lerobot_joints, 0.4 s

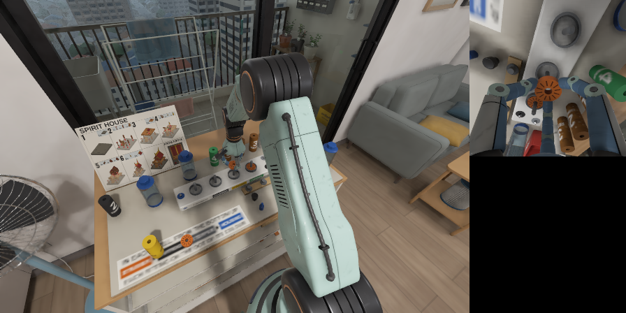R joints 20 36 95 3 43 -4, 496 -188 121, 1 0 -100, 95 -33 1, 37, tips 0 -27 146, 24 13 146, -23 13 146. Torso joints 305. Base. Camera 35 161 749, 56 -43 -71, -61 -79 0
{"j1.pos": 20.5, "j2.pos": 36.4, "j3.pos": 94.9, "j4.pos": 3.0, "j5.pos": 43.0, "j6.pos": -3.5, "grip.pos": 26, "thumb_x.pos": 0.0, "thumb_y.pos": -26.6, "thumb_z.pos": 145.8, "index_x.pos": 23.5, "index_y.pos": 13.5, "index_z.pos": 145.7, "middle_x.pos": -22.5, "middle_y.pos": 13.0, "middle_z.pos": 145.9, "t1.pos": 304.6, "forward.pos": 0.0, "left.pos": 0.0, "turn_left.pos": 0.0}

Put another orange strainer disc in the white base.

{"j1.pos": 20.4, "j2.pos": 39.0, "j3.pos": 95.3, "j4.pos": 3.2, "j5.pos": 40.0, "j6.pos": -3.8, "grip.pos": 16, "thumb_x.pos": 0.0, "thumb_y.pos": -15.0, "thumb_z.pos": 141.2, "index_x.pos": 7.4, "index_y.pos": 4.6, "index_z.pos": 138.7, "middle_x.pos": -6.7, "middle_y.pos": 5.7, "middle_z.pos": 139.6, "t1.pos": 304.5, "forward.pos": 0.0, "left.pos": 0.0, "turn_left.pos": 0.0}
